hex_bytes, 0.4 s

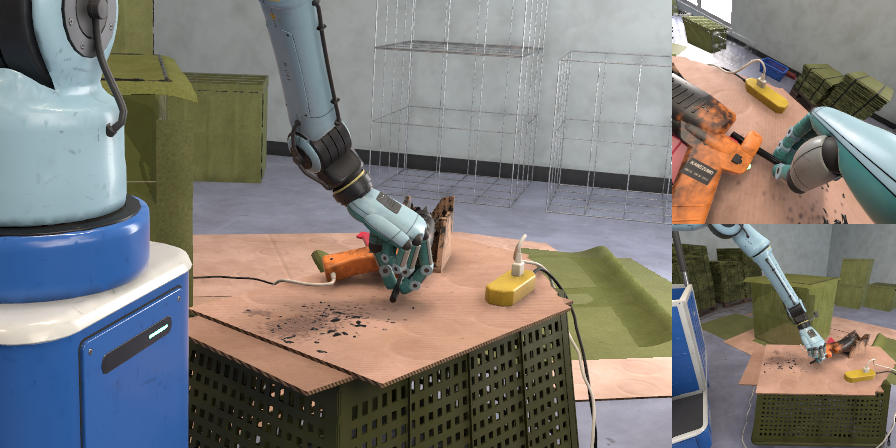R 117 463 1523, 5 98 20, 96 1 -27, 4, tips 18 45 147, 27 67 149, 9 67 148, -12 51 67, -26 49 60. Camera 869, 1 24 97, 100 -4 0

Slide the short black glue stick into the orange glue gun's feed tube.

85D7FC7FF7F97ED7FFFFF800800800800800800800800800800800800800800800
